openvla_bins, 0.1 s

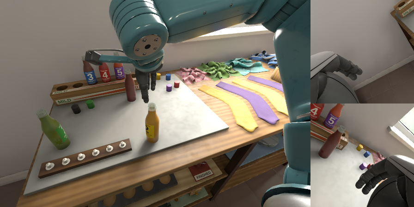R -20 -34 402, 1 74 67, 16 -66 73, 43, tips 15 18 124, 24 75 125, 6 76 125. L -486 153 7, 0 78 63, 58 51 -63, 96, tips 15 12 123, 21 -106 124, 4 -106 125. Base. Head -36 39. Camera 447, 0 -78 -62

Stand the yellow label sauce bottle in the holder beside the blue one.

128 128 128 128 128 128 113 128 128 128 128 128 128 128 128 128 128 128 128 128 128 128 255 128 128 128 128 128 128 128 128 128 126 129 127 128 128
